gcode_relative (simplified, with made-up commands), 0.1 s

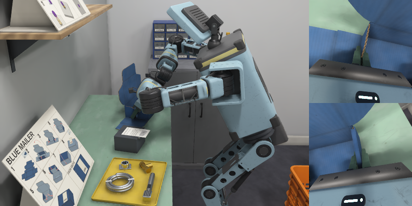R 500 -108 30, 52 -6 -85, -11 -99 1, 9. L 528 101 19, 51 -6 -86, -12 -99 0, 3. Base. Camera 63 1674 751, 20 -91 -37, -98 -21 0

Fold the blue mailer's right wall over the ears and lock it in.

T1 G91 G1 X0.0 Y0.0 Z0.0 A0.3 B0.2 C0.0 S19.4
T2 G91 G1 X0.0 Y0.0 Z0.0 A0.0 B0.0 C0.0 S0.4
